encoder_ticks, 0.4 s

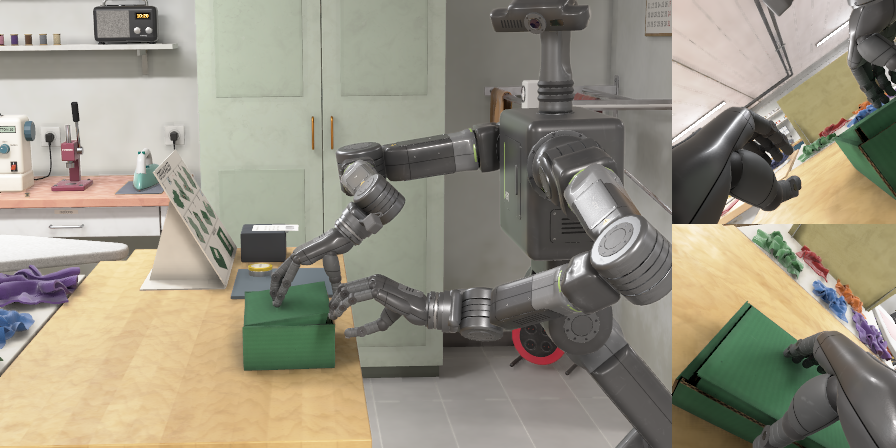R joints 83 4 -93 100 37 -91 95, 455 100 92, 13 0 -99, 99 4 13, 96, tips 15 -10 124, 21 103 125, 4 103 125, -12 104 121, -27 98 106. L joints -15 79 -30 133 -69 -50 124, 398 280 107, 82 -15 -56, -55 10 -83, 26, tips 15 -27 124, 21 -67 126, 4 -68 126, -12 -68 122, -27 -70 109. Torso joints 315. Base. Camera 468 1941 581, -3 -98 -19, -100 4 -1
2995,2089,986,3181,2471,1010,3126,96,15,-10,124,21,103,125,4,103,125,-12,104,121,-27,98,106,1879,2949,1705,3566,1268,1475,3459,26,15,-27,124,21,-67,126,4,-68,126,-12,-68,122,-27,-70,109,315,0,0,2048

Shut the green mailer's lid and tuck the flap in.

2979,2090,993,3164,2496,1019,3114,96,15,-13,122,21,106,124,4,111,125,-13,107,121,-28,105,102,1881,2949,1705,3566,1270,1476,3458,26,15,-26,124,21,-67,126,4,-68,126,-12,-67,122,-27,-70,109,315,0,0,2048
